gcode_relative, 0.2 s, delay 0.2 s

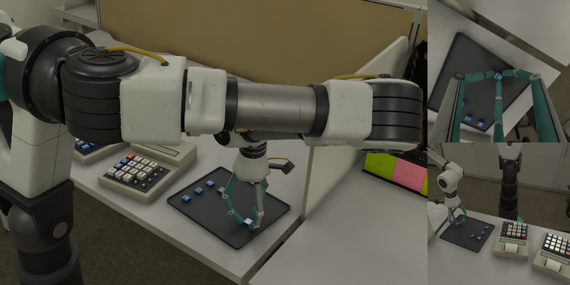R 416 -207 18, 0 0 -100, -100 5 0, 19, tips 0 -16 199, 15 8 200, -14 8 199. Camera -344 -670 821, 67 50 -55, 61 -79 1

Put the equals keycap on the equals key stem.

G91 G1 X-2.4 Y9.5 Z11.8 A0.5 B0.3 C-6.0 S4.5
